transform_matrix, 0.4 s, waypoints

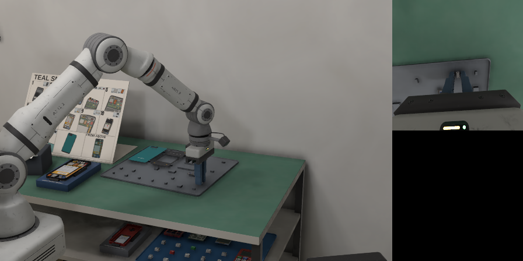R 581 -320 822, 0 0 -100, -100 5 0, 15. Base. Camera -952 -996 1539, 87 39 -31, 41 -91 -1
matrix: -0.050 -0.999 0.001 0.581 -0.999 0.050 0.000 -0.320 0.000 -0.001 -1.000 0.822; gripper: 0.015
base: 0.000 0.000 0.000

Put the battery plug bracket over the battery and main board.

matrix: -0.050 -0.999 0.001 0.580 -0.999 0.050 0.000 -0.320 0.000 -0.001 -1.000 0.821; gripper: 0.008
